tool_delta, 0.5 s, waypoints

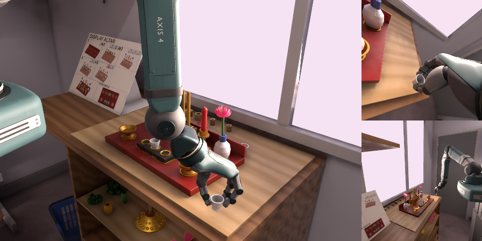R 83 449 554, 0 100 0, 99 0 11, 21, tips 15 29 124, 24 65 125, 7 66 125. Base. Camera 509, 0 42 91, 100 -1 0

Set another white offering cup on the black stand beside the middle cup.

R535463478500500490485t501508498i499495499m500496498 B500500500
